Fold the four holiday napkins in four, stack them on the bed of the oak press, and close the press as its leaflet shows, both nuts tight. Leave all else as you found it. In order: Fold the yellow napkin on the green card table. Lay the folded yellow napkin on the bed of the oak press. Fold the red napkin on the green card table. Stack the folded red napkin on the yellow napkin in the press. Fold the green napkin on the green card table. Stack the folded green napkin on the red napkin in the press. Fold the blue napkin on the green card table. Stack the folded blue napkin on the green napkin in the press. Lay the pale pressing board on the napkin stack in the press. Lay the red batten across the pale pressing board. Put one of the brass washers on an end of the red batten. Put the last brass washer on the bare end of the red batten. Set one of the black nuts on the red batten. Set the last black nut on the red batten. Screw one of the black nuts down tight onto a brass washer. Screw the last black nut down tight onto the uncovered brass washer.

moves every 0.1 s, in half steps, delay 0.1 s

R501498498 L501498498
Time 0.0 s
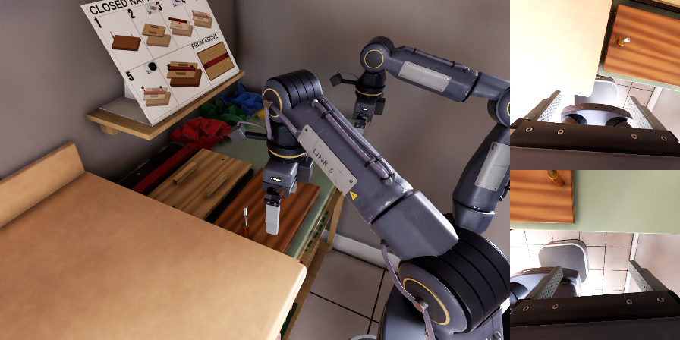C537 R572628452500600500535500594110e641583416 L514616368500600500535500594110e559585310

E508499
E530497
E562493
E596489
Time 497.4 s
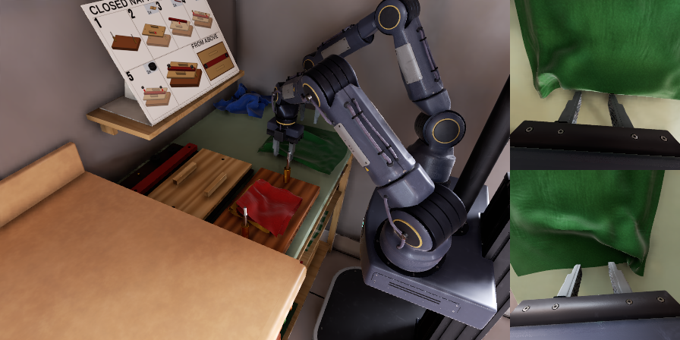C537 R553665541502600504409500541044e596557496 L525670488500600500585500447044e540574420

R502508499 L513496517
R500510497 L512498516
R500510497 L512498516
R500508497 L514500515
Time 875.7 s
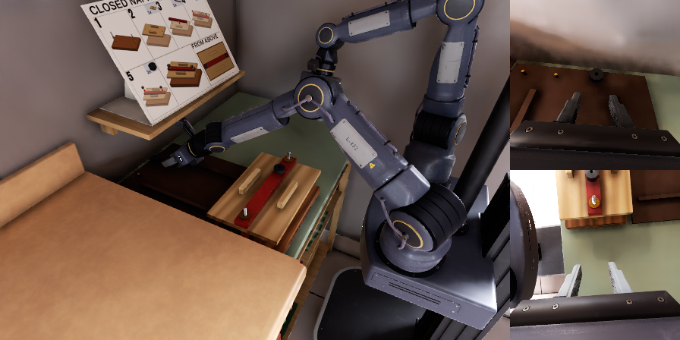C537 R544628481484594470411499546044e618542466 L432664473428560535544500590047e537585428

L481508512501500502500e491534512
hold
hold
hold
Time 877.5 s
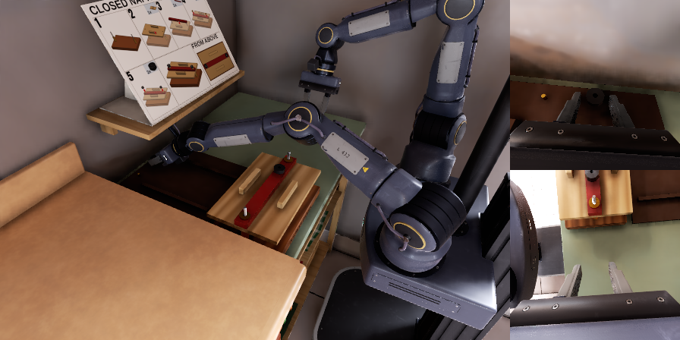C537 R544628481484594470411499546044e618542466 L419667479428560535544500590047e532607434

L491500505
hold
hold
L502498499501500502495
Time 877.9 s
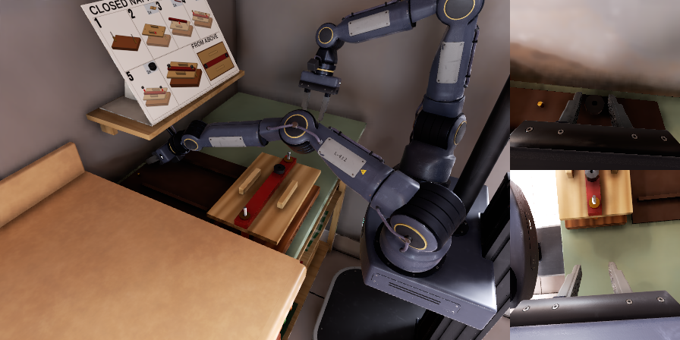C537 R544628481484594470411500546044e618542466 L417667480428560535544500590043e530612433

hold
hold
hold
L503498498500500500495
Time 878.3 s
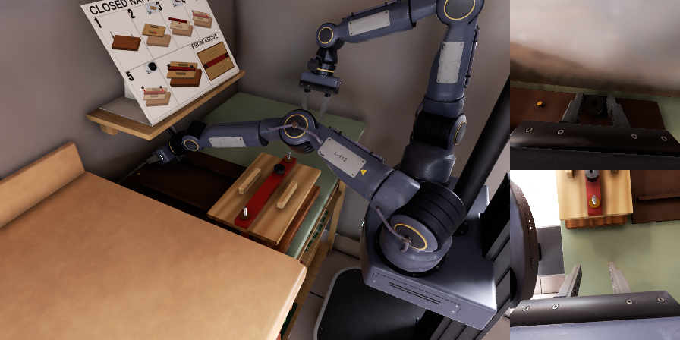C537 R544628481484594470411500546044e618542466 L417667480428559535544500590038e530612433

hold
L502496499500500500495
hold
L500498497500500500490
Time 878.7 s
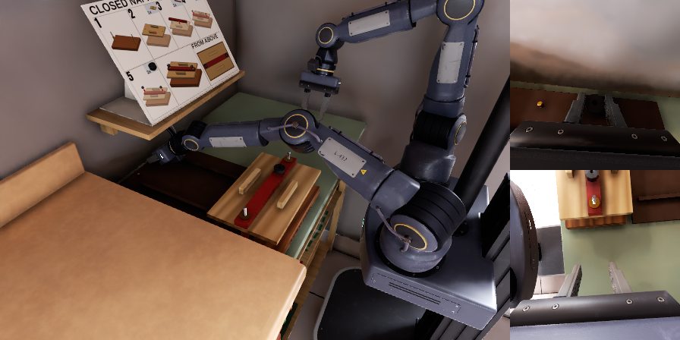C537 R544628481484594470411500546044e618542466 L417667480428559535544500590031e530611433

L503498498500500500490
L503498498500500500490
hold
hold
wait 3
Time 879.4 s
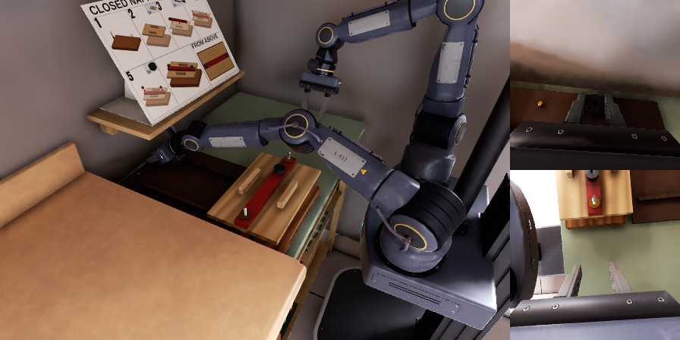C537 R544628481484594470411500546044e618542466 L417667480428560535544500590031e530611433

L506492495
L514488492
L526486485
L540488479
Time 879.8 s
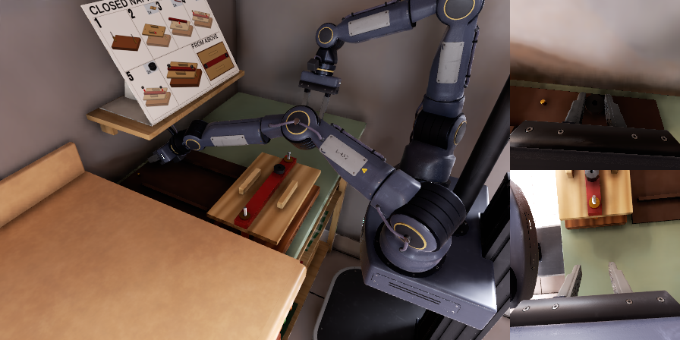C537 R544628481484594470411500546044e618542466 L418665479428559535544500590031e531609433

L548492473
L549492472
L549486472
L548478473
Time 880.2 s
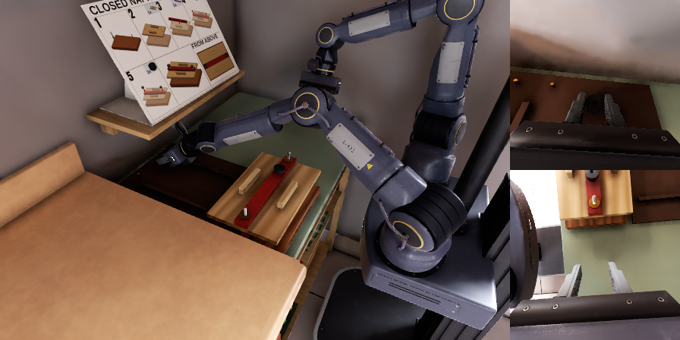C537 R544628481484594470411500546044e618542466 L428664474428559535544500590031e536594432

L548476470
L547476469
L545466470500502500500
L542458470500504500500
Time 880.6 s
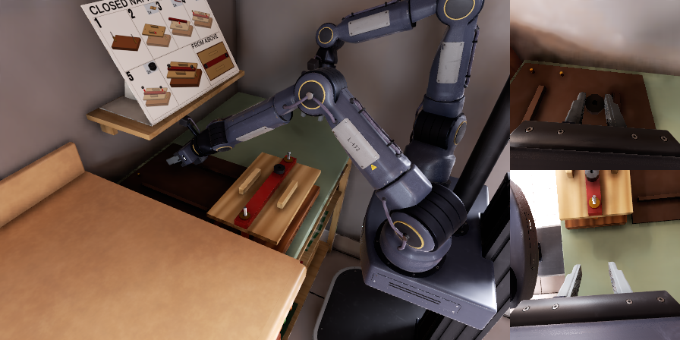C537 R544628481484594470411500546044e618542466 L437659468428559536544500590031e536579421

L540456469500504500500
L540454467500504500500e521450456
L540452467499504498500e529452462
L540454467499506498500e527456456
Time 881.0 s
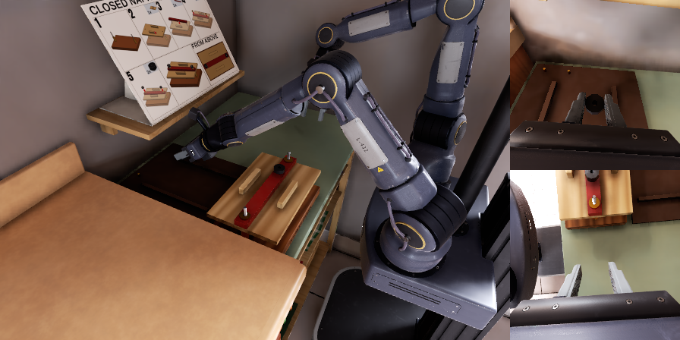C537 R544628481484594470411500546044e618542466 L446649462429559538547500588031e538567408

L545458457500510500500e517458427
L556460444500516500500e512458395
L559460439500518500500e516462387
L559458439500518500500e525466392
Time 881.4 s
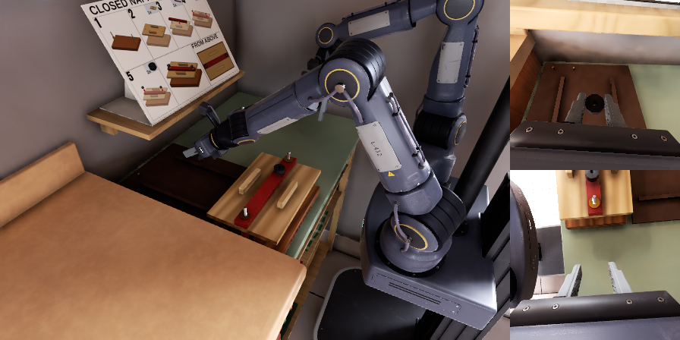C537 R544628481484594470411500546044e618542466 L456640452432560543554501584031e542557392

L560458441500518500500e534472400
L560464441500518500500e541478405
L560480441502518499500
L559494442502516499500
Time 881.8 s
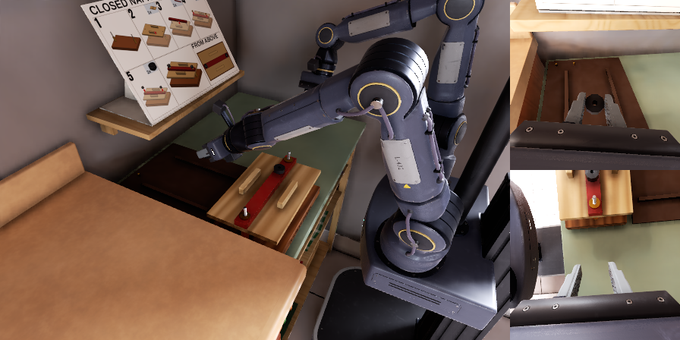C537 R544628481484594470411500546044e618542466 L468633440438559552565501576031e550551370

L554500448500514500500
L550502454499514498500
L547502459499512498500
L547502459500512500500
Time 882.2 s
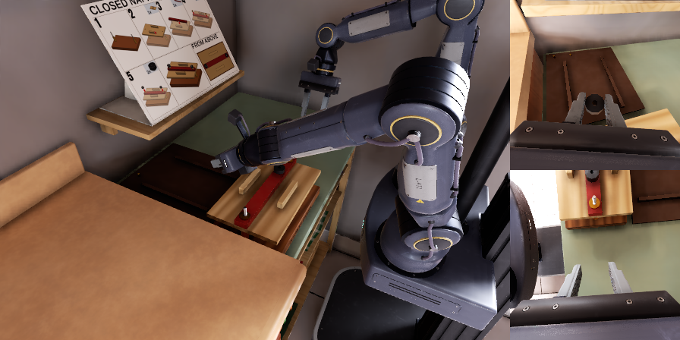C537 R544628481484594470411500546044e618542466 L479633429445560558572500569031e555551352

L545502457500512500500
L545502457500512500500e539504455
L547502456500512500500e548494473
L552502452500512500500e558480500
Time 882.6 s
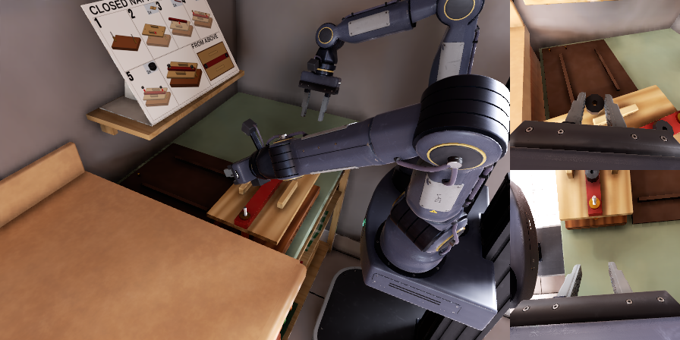C537 R544628481484594470411500546044e618542466 L489633421450560562578501563031e563552341

L550504456500512500500e559470528
L541512468500510500500e540478532
L534518476500508500500
L533522477500508500500
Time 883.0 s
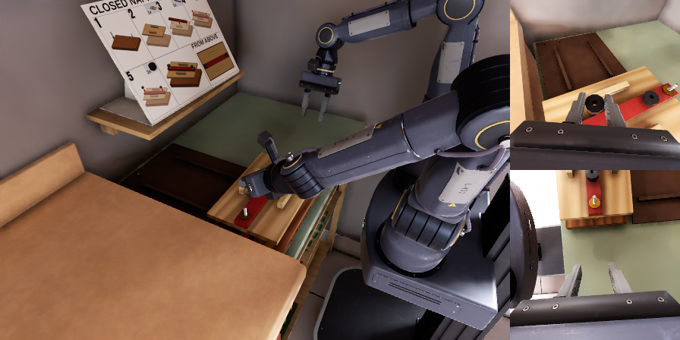C537 R544628481484594470411500546044e617542466 L498635413455560566583500556031e574547344

L529520482500506500500
L517516489
L508512497
L502510499
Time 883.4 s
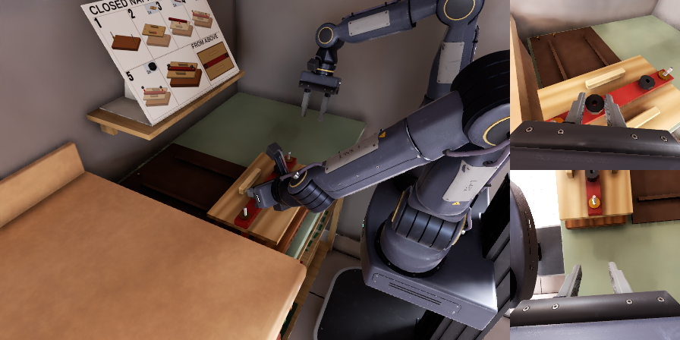C537 R544628481484594470411500546044e617542466 L502639410457560568584500554031e575547346

L503510500
L503510500
L503508500
hold
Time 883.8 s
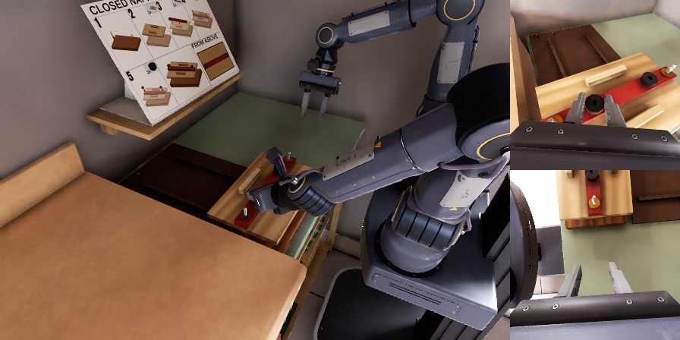C537 R544628481484594470411500546044e617542466 L502642410457560568584500554031e573549342

hold
hold
hold
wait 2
L502500499501500502510
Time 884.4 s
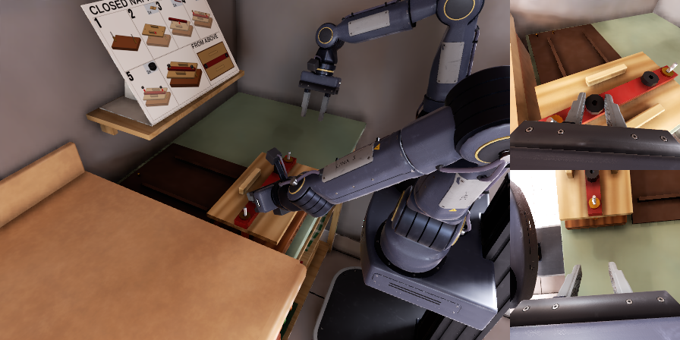C537 R544628481484594470411500546044e617542466 L502642410457560568584500554031e572549341

hold
L503498500500500500515
hold
hold
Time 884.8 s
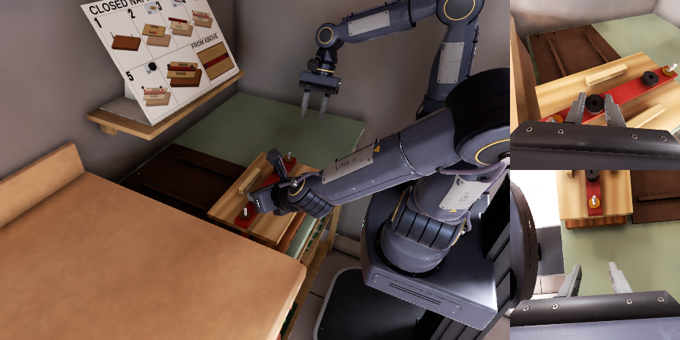C537 R544628481484594470411500546044e617542466 L502642410457560568584500553037e572550340

hold
hold
Le498496507
Le499494516
Le501492517
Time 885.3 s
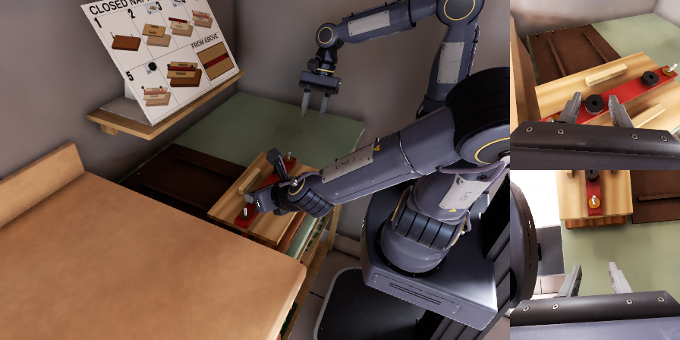C537 R544628481484594470411500546044e617542466 L502642410457560568584500554046e572549341

Le501494517
hold
Le500496513
hold
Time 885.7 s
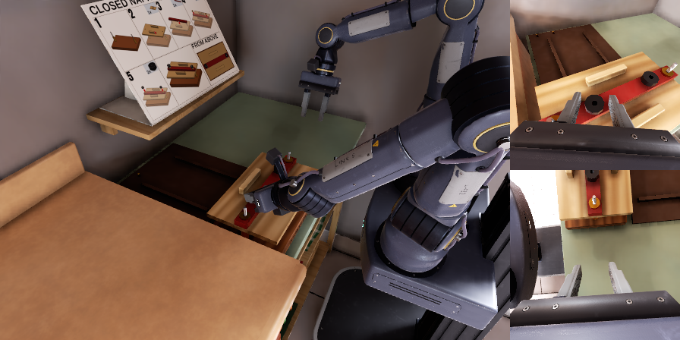C537 R544628481484594470411500546044e617542466 L502642410457560568585500553046e572548344

Le501496512
L502500499
hold
Le500496510
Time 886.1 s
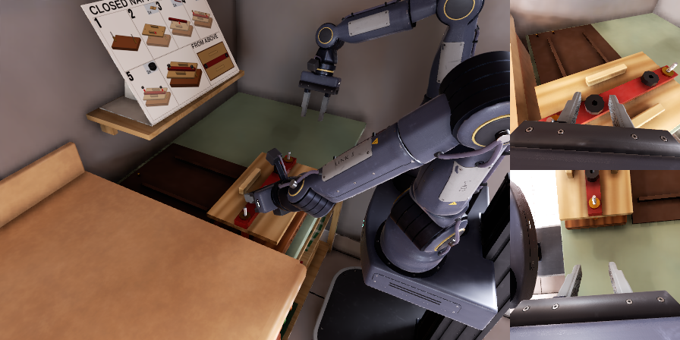C537 R544628481484594470411500546044e617542466 L502642410457559568585500553046e572547346

hold
hold
Le502498509
hold
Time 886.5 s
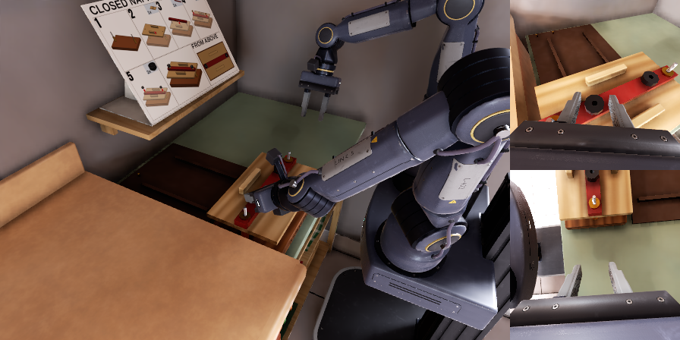C537 R544628481484594470411500546044e617542466 L502642410457560568585500553046e572547347

hold
Le499496508
hold
hold
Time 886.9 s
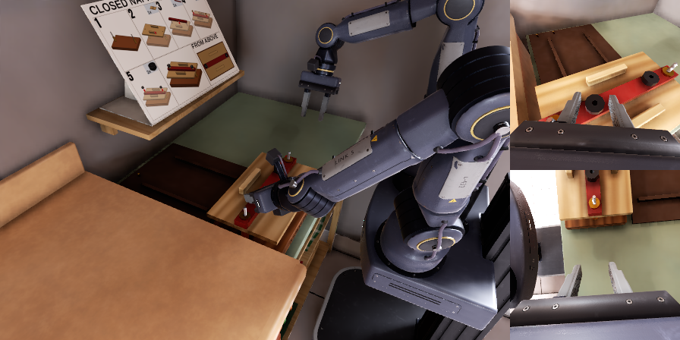C537 R544628481484594470411499546044e617542466 L502642410457560568584500554046e572546349

Le502498509
hold
hold
Le499496511
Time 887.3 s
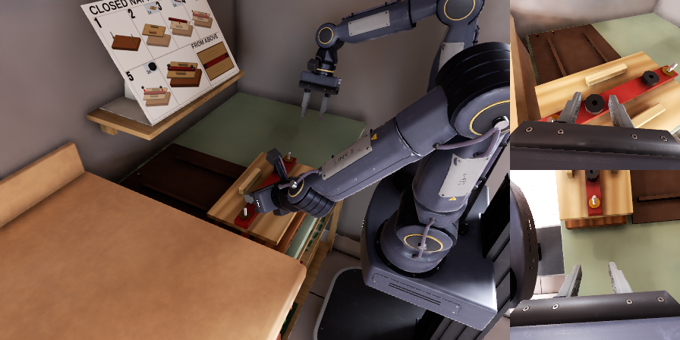C537 R544628481484594470411500546044e618542466 L503642410457559568585500553046e572546350

hold
Le500496513
hold
Le499496516
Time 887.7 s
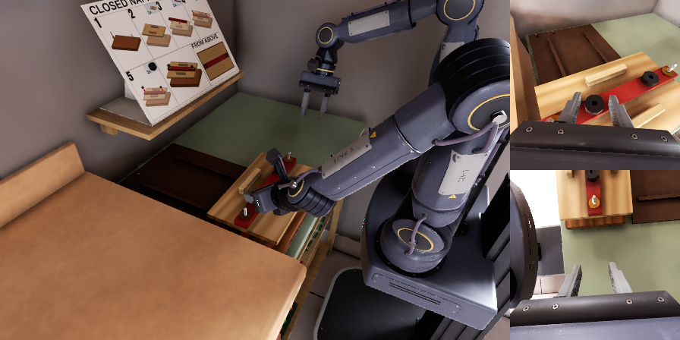C537 R544628481484594470411500546044e617542466 L502642410457560568584500554046e572545352

Le499494521
L504498502499500498500
L504498499489500493500e512498499
L503498498480498487500
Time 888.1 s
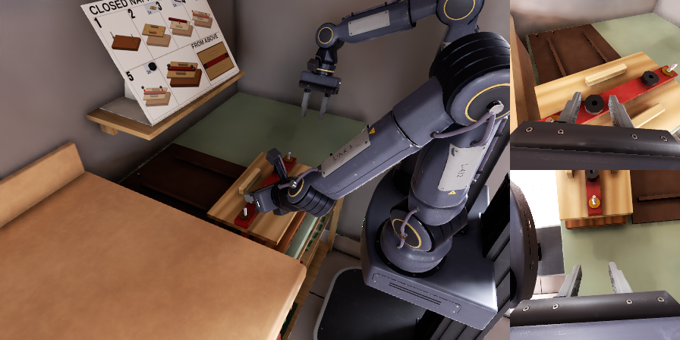C537 R544628481484594470411500546044e617542466 L503642410457560568584500553046e572544355

L502496499476496486500
L499496498476496486500
L499496498475496484500
L500498497475496484500
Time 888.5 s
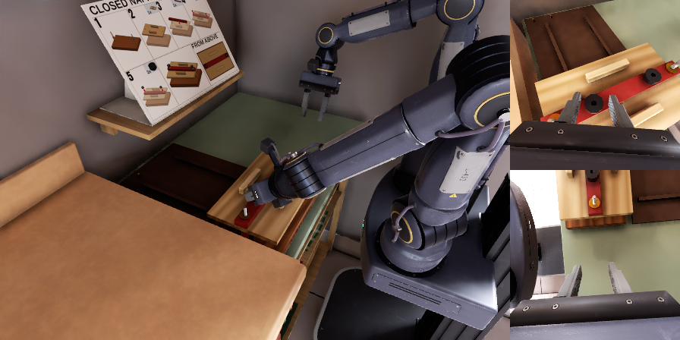C537 R544628481484594470411500546044e617542466 L503642410463573557584500555046e575544352

L504498495475496484500e505490549
L504498495475494484500
L506498498477496483500e509486597
L504500499477496483500e506492609
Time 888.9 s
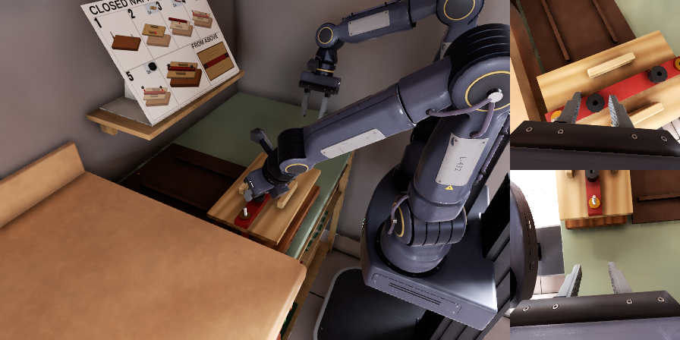C537 R544628481484594470411500546044e617542466 L503642409471586541582501557046e577542361

L503502498478496484500e504498610
L503502498479498483500e502506604
L503500498479498483500e498514602
L503500498478498484500e496520596
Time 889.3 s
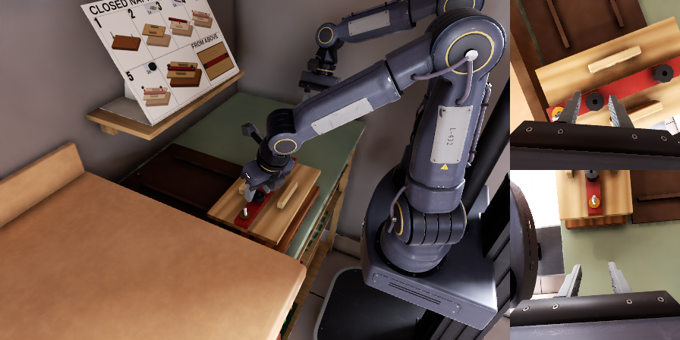C537 R544628481484594470411499546044e617542466 L503642408481595525581500559046e578542384

L504500499478498484500e494524593
L503500498479496483500e491530590
L503500498479496483500e489538590
L503500498479498486500e487538578
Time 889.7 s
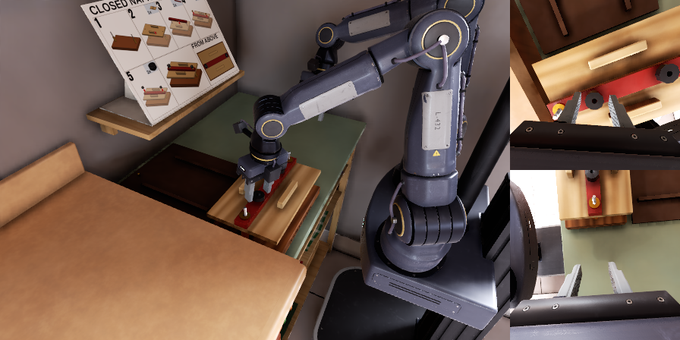C537 R544628481484594470411499546044e618542466 L503642408493599510579500561046e577547404

hold
L502500499495500496500
hold
L502500499500500500500
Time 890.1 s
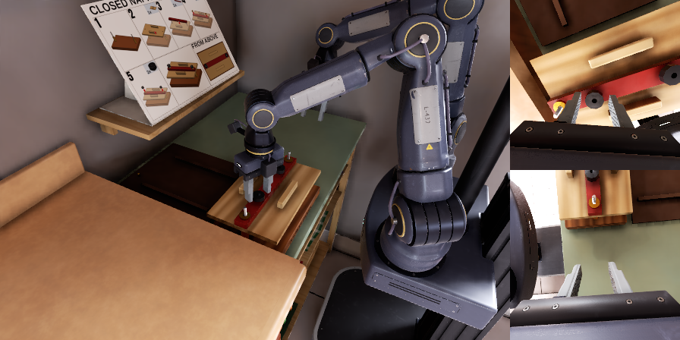C537 R544628481484594470411499546044e618542466 L503642408500600500579501562046e575552414

L502498499501498502497
L502500499503488500500e502512522
L502502499502480499500e502524539
L502504499500474500500
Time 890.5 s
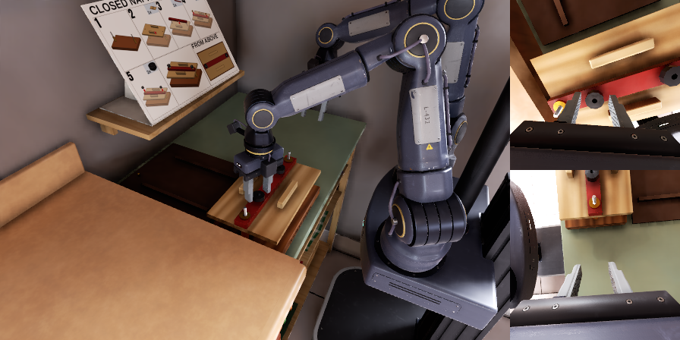C537 R544628481484594470411499546044e618542466 L503642408499600500577500564046e575553416

L502502499500472500500
L503502498500472500495
L502502499500476500500
L502502499500484500500
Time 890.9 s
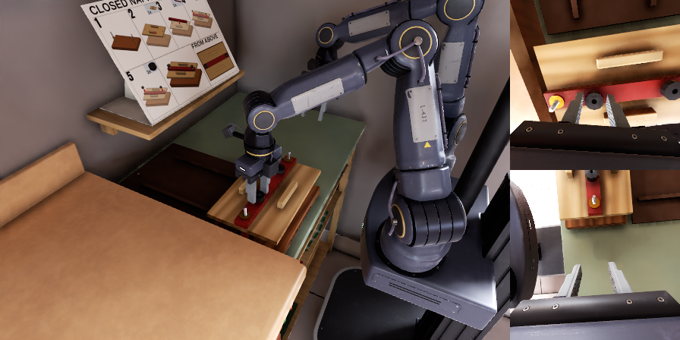C537 R544628481484594470411499546044e618542466 L504643408500600500563500578038e576556422

hold
hold
L502498499501500502495
hold
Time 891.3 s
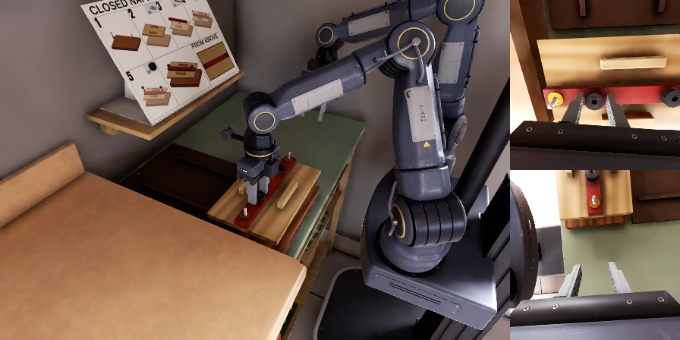C537 R544628481484594470411500546044e618542466 L504644408500600500557500582038e575557423

hold
hold
L502500499500500500494
hold
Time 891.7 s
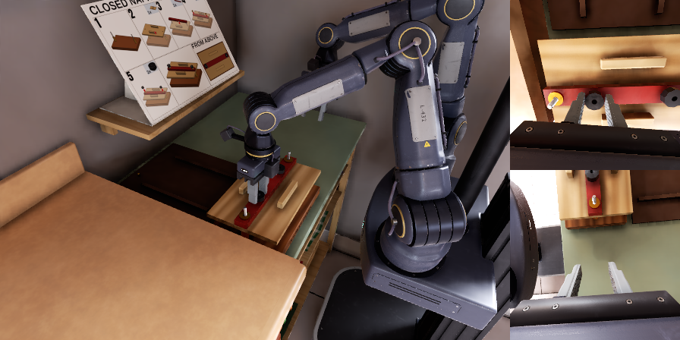C537 R544628481484594470411500546044e618542466 L504644408499600500557500582033e576557423

hold
hold
L502500499500500500490
L502500499500500500490
L502500499500500500490
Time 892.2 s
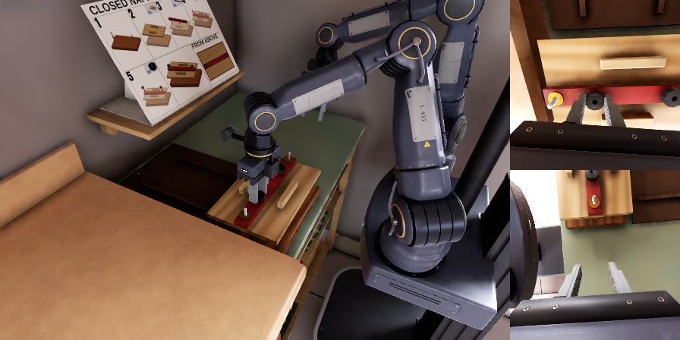C537 R544628481484594470411500546044e618542466 L504644408499600501557500582029e576557423

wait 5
L502486499
L500472497
L500466497
L501466494
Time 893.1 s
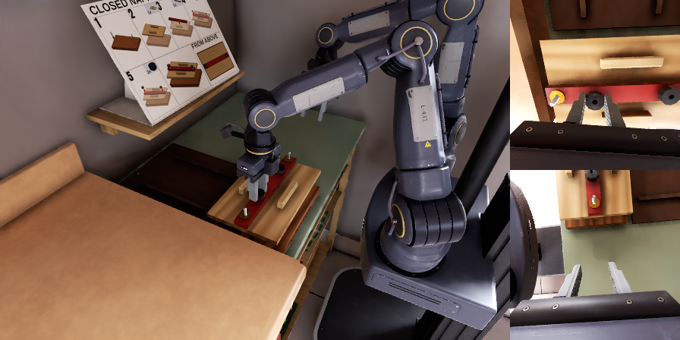C537 R544628481484594470411500546044e618542466 L503641408499600500557500582029e576557422

L494470482500492500500
L486474468500480500500
L482478463500476500500
L482478463500476500500
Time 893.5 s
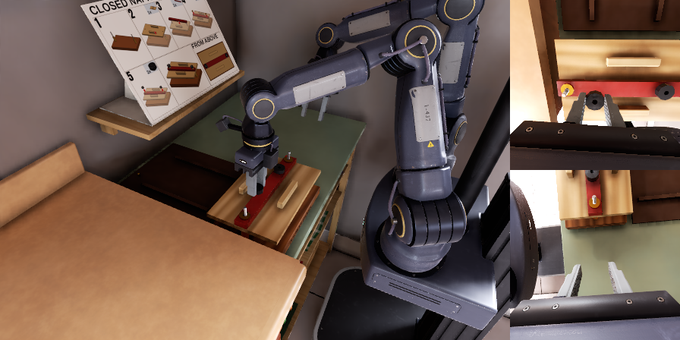C537 R544628481484594470411500546044e618542466 L502635404499600500551500586029e576556421

L485486464500476500500e473510508
L486496465500476500500e469520519
L486502468500478500500
L487504470500478500500
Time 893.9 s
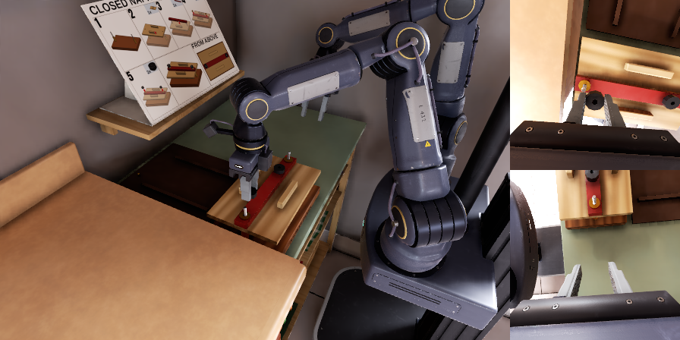C537 R544628481484594470411499546044e618542466 L498632397500600500535500594029e571558422

L493506481
L498510491
L502512499
L503510500500498500500
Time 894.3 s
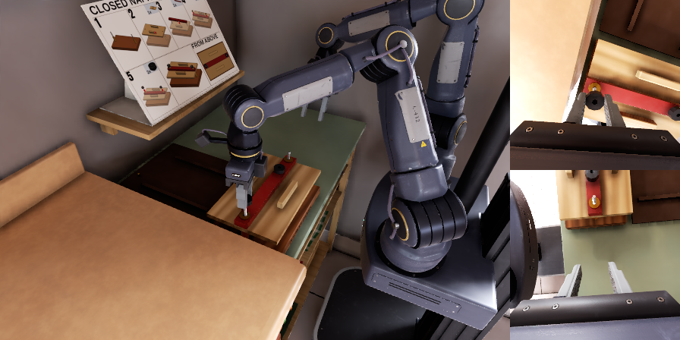C537 R544628481484594470411500546044e618542466 L496634393500600500526500597029e567560423

hold
L502500499
hold
hold
L500500500
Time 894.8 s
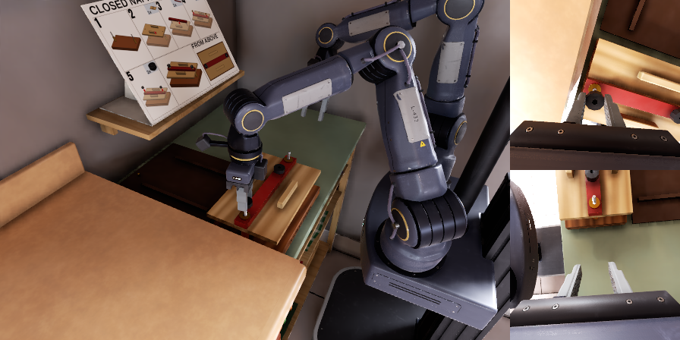C537 R544628481484594470411500546044e618542466 L496635393500600500525500597029e566560423

hold
L500502500
hold
L502502499
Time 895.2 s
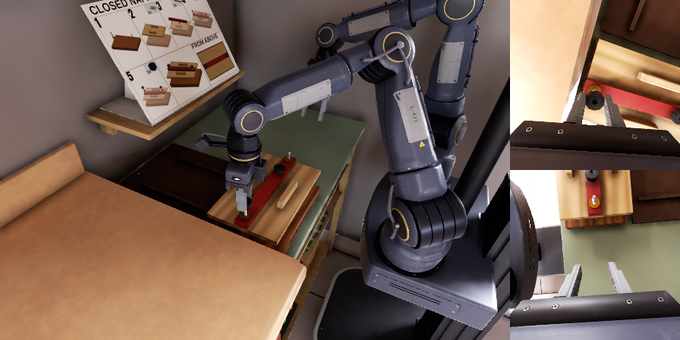C537 R544628481484594470411500546044e618542466 L496636393500600500525500597029e566560423

L502502499
L502504499
L502504499
hold
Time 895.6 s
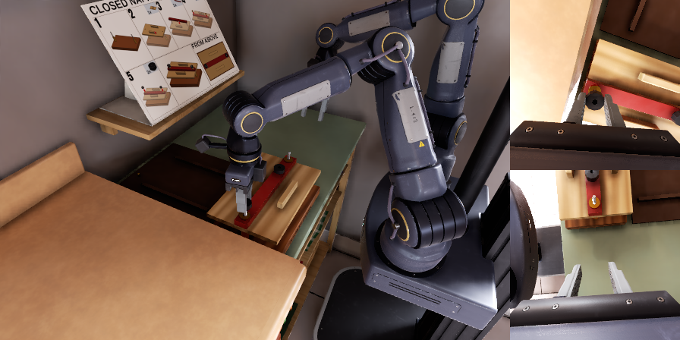C537 R544628481484594470411500546044e618542466 L496637393500600500525500597029e566560424

L502502499
hold
hold
hold
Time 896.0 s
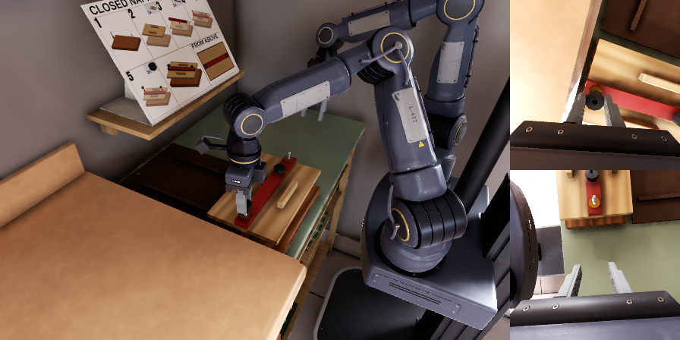C537 R544628481484594470411500546044e618542466 L496637393500600500525500597029e566561424

L502500499
L503502500
L503502500
L502502499
hold
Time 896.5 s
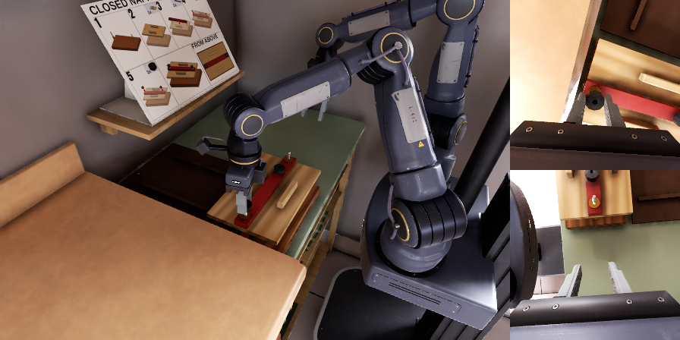C537 R544628481484594470411500546044e618542466 L496638393500600500525500597029e566561424

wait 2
L503502500
L503504500
L502504499
hold
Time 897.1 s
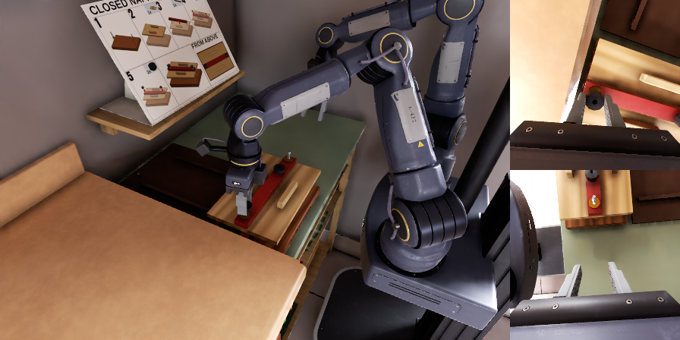C537 R544628481484594470411500546044e618542466 L496639393500600500525500597029e565561424

hold
hold
L502502499
L502504499
hold
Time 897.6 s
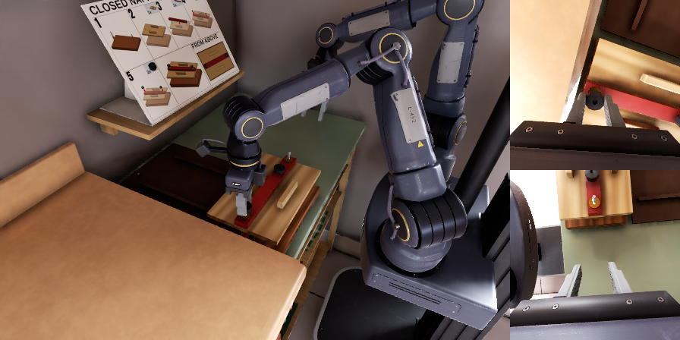C537 R544628481484594470411500546044e618542466 L496639393500600500525500597029e565561424

L503500500
hold
hold
L502502499
